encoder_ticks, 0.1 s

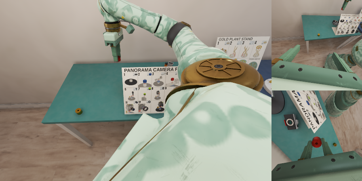R joints 77 64 -57 94 146 -141 61, 443 -392 328, -9 10 -99, -38 91 13, 31. L joints 69 67 -41 92 -92 99 -79, 490 311 424, 23 -73 -65, -96 -29 -2, 110. Torso joints 402. Base. Head -54 50. Camera 90 -62 634, 37 -52 -77, -81 -58 0
2922,2778,1400,3120,3713,443,2744,31,2828,2806,1583,3098,999,3172,1149,110,402,0,0,2048,1430,2622

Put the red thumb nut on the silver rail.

2971,2857,1366,3103,3775,417,2620,21,2830,2806,1583,3098,998,3174,1150,110,401,0,0,2048,1430,2622
